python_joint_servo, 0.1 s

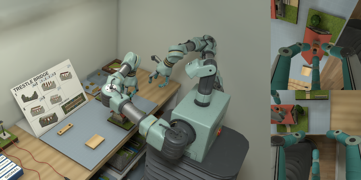R joints 122 63 -94 142 -119 107 -13, 382 -258 234, 41 2 -91, -47 -85 -23, 56, tips 0 -36 146, 31 18 146, -31 18 146. L joints 96 -6 -82 76 -132 121 -95, 486 -121 166, 9 1 -100, -71 -70 -7, 31, tips 0 23 147, 20 -12 146, -21 -12 146. Torso joints 295. Base. Camera -225 998 1134, 42 -71 -57, -84 -54 5
right.servo_j([2.127, 1.099, -1.636, 2.486, -2.084, 1.863, -0.231])
right.gripper.move(0.056)
right.move_thumb(0.000, -0.036, 0.146)
right.move_index(0.031, 0.018, 0.146)
right.move_middle(-0.031, 0.018, 0.146)
left.servo_j([1.677, -0.103, -1.437, 1.335, -2.310, 2.111, -1.652])
left.gripper.move(0.031)
left.move_thumb(0.000, 0.023, 0.147)
left.move_index(0.020, -0.012, 0.146)
left.move_middle(-0.021, -0.012, 0.146)
torso.move(0.295)
base.move(0.000, 0.000, 0.000)

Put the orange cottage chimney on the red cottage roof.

right.servo_j([2.127, 1.098, -1.636, 2.487, -2.084, 1.863, -0.230])
right.move_middle(-0.030, 0.018, 0.146)
left.servo_j([1.741, -0.067, -1.416, 1.386, -2.270, 2.156, -1.652])
left.gripper.move(0.071)
left.move_thumb(0.000, 0.045, 0.147)
left.move_index(0.040, -0.023, 0.147)
left.move_middle(-0.041, -0.023, 0.146)
